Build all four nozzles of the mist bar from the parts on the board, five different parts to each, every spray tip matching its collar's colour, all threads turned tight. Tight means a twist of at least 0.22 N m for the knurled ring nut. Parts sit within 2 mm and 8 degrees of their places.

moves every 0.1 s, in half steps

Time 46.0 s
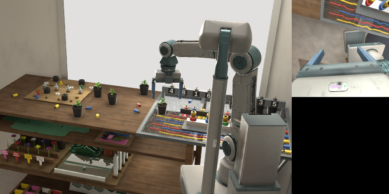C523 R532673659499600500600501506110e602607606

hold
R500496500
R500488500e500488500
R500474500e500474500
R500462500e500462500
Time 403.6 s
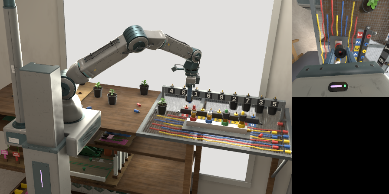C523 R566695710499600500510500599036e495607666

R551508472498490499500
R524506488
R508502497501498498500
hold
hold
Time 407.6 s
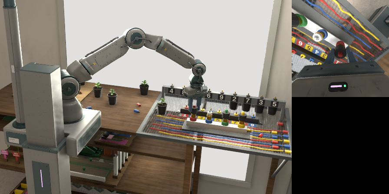C523 R572710707500600500405501468036e493614695

R496500499496602499500
R496500499498564499500
R498500499500526500500
hold
hold
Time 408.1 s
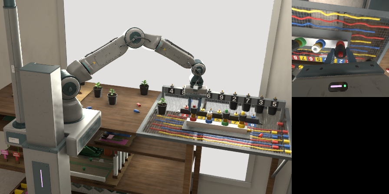C523 R572710707500600500400500507036e492616699

R498500499500498500510
R498500499500498500509
hold
hold
R500500500500494500500
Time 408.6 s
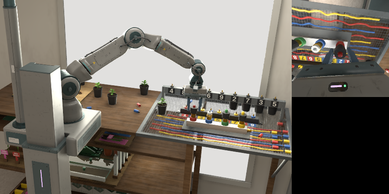C523 R571710706500600500400500506045e492615699

R500500500500456500500
R502500501499416502500
R503500499501396503500
R502500501501392503500
R502498501502392501500
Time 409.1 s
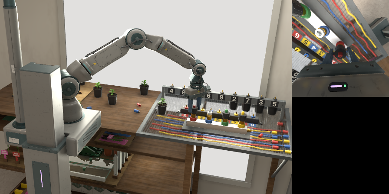C523 R572710707500600500425500434045e493615694

R501498503500392500500
R502500501500392500500
R501500503499392502500
R501500503499392502500
R501500503501392503500
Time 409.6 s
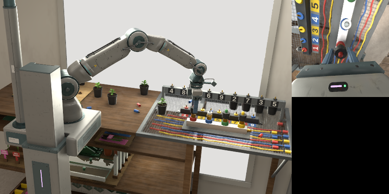C523 R572710707500600500504500400045e495614687

R500500500502392501500
R500500500502392501500
R497500503500392500500
R499500504499392502500
R499500502499392502500
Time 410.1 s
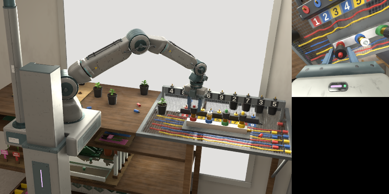C523 R572710708500600500590500456045e497614681

R498500499500392500500e511504466
R496500500500390500500
R498500499502392501500
R497500501501392503500
R498500499499392502500
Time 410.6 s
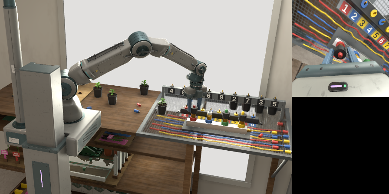C523 R571710707500600500591500542045e500615672

R498498499500392500500
R498500499500392500500
R499500497500392500500
R498500499502398501500
R500500500502436501500
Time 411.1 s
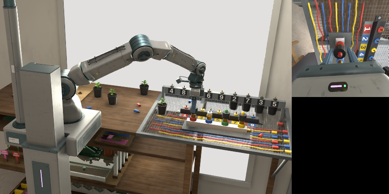C523 R571710707500600500517500598045e501617666

R500500500500476500500
hold
hold
R500500500500500500480
hold
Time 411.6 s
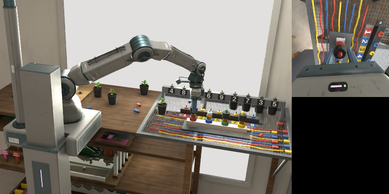C523 R571710707500600500507500600036e502618665

hold
hold
hold
hold
R500500504500544500500
R500500504500588500500
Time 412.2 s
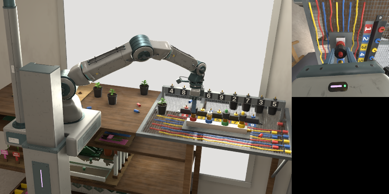C523 R571710707500600499526501596036e502617666

R500500504501608498500
R500500504501610498500
R502500505501610498500
R502500505501610498500
R502500505501610498500e493494523
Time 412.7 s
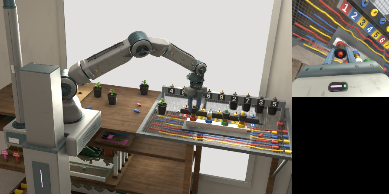C523 R571710707499600500595501532036e500615673

R503500503499610497500
R503500503499610497500
R503500503499610497500
R503500503499610497500
R504500501499610497500
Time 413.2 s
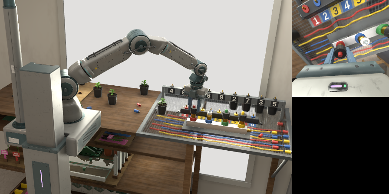C523 R572710707499600500579501439036e498614680

R504500501499610497500
R502500501497610497500
R502500501497610497500
R502500501497610497500
R500500500497610497500
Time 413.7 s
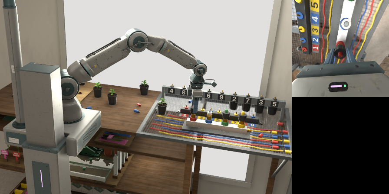C523 R572710707499600501494501400036e496614687

R500500500497610497500
R500500500496610499500
R498500499496610499500e493504525
R498500499496610499500
R498500499498610499500
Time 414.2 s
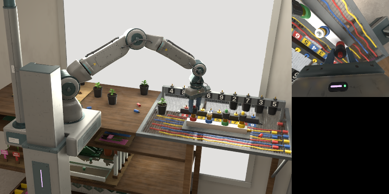C523 R572710706500600501413501451036e493614693

R498500499498608499500
R498500499498600499500
R497500501498566499500
hold
hold
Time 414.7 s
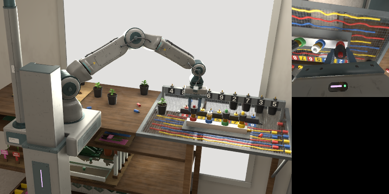C523 R572710706500600500400500507036e492616699

hold
R498500499500500500510
R498500499500500500509
hold
hold
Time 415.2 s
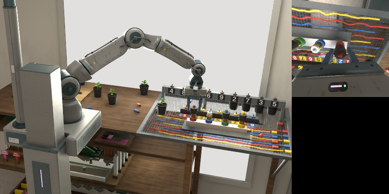C523 R571710706500600501400500507045e492616699

R502500501500476500500
R502500501500434500500
R503498499499402502500
R501498498499392502500
R502500501500392500500
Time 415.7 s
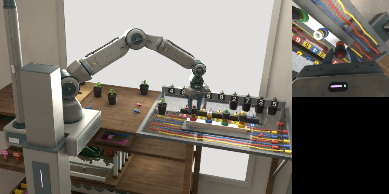C523 R572710706500600500419500441045e493615695

R501500503502392501500
R501500503501392503500
R502500501499392502500
R501500503500392500500
R499498502502392501500
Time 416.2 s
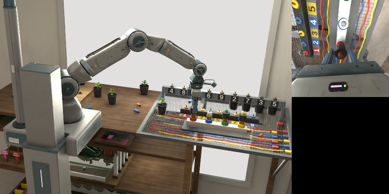C523 R572710707500600500504500400045e495614688

R500500500499392502500
R499500502499392502500
R499500504500392500500
R499500502502392501500
R499500502501392503500
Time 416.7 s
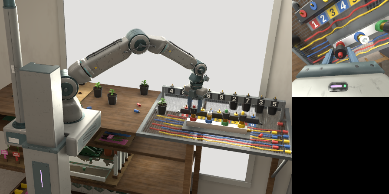C523 R572710707500600500585500448045e497614681

R499500502499392502500
R497500501500392500500
R496500499500392500500e509504465
R498500499502392501500
R498500499501392503500
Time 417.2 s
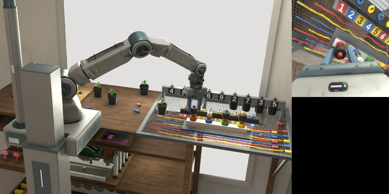C523 R572710707500600500591500541045e500615673

R497500501500392500500
R498500499500392500500
R498500499500392500500
R499500497500392500500
R498500499500414500500
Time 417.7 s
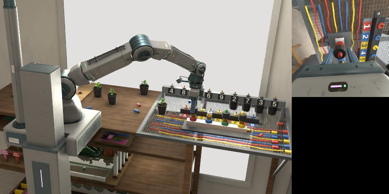C523 R571710707501600500517500598045e501617667

R500500500499456502500
R500500500
hold
hold
hold
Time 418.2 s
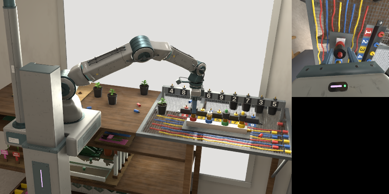C523 R571710707500600500507501600045e502618666

R500500500500500500480
hold
R500500504503500499500
hold
hold
hold
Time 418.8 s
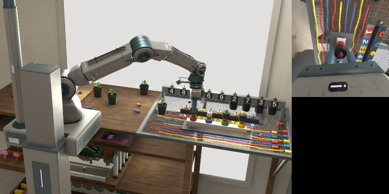C523 R571710707500600499507501600036e502618665

R500500504500544500500
R500500504501588498500
R500500504501608498500
R500500504501608498500
R502500505501608498500
